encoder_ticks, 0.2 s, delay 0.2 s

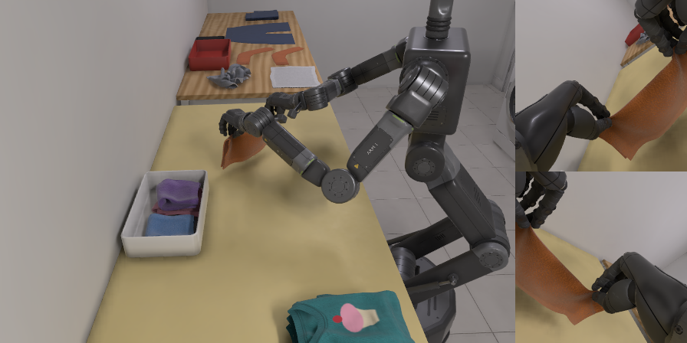R joints 59 7 -79 99 -11 -108 78, 519 4 160, 46 -24 -86, 85 -17 50, 0, tips 15 35 124, 22 49 125, 3 48 126, -13 47 121, -28 49 109. L joints 33 26 -17 95 55 -51 -28, 599 156 160, 46 -24 -85, -62 60 -50, 0, tips 19 -37 125, 22 -53 126, 8 -50 126, -13 -47 122, -28 -49 109. Torso joints 304. Base. Camera 55 1353 823, 30 -79 -53, -94 -34 -3
2722,2126,1155,3177,1921,824,2930,0,15,35,124,22,49,125,3,48,126,-13,47,121,-28,49,109,2418,2341,1853,3131,2673,1463,1733,0,19,-37,125,22,-53,126,8,-50,126,-13,-47,122,-28,-49,109,304,0,0,2048

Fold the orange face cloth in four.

2677,2092,1035,3142,1769,790,2991,0,21,73,105,18,27,114,5,36,119,-13,47,122,-27,49,109,2270,2369,1893,3163,2817,1643,1550,0,20,-75,104,18,-27,114,5,-39,120,-13,-47,122,-28,-50,109,304,0,0,2048
